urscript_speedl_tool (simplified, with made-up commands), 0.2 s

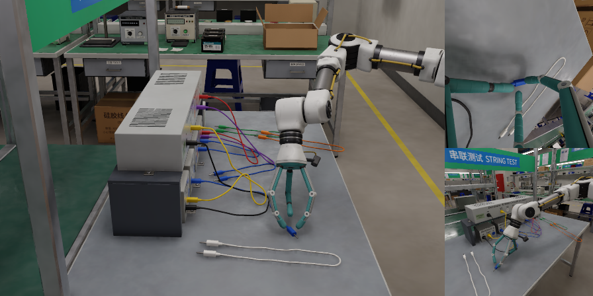R 171 660 1044, -3 82 -57, -5 -58 -82, 25, tips 0 -16 168, 17 10 200, -18 10 199. Base. Camera 1460, 0 40 92, 100 0 0

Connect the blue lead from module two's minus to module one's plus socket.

speedl(in_tool([0.001, -0.010, 0.012, 0.00, 0.00, 0.00]), a=5)
rq_move(219)
set_thumb([0.000, 0.000, 0.000])
set_index([0.000, 0.000, 0.000])
set_middle([0.000, 0.000, 0.000])
set_base([0.000, 0.000, 0.00])
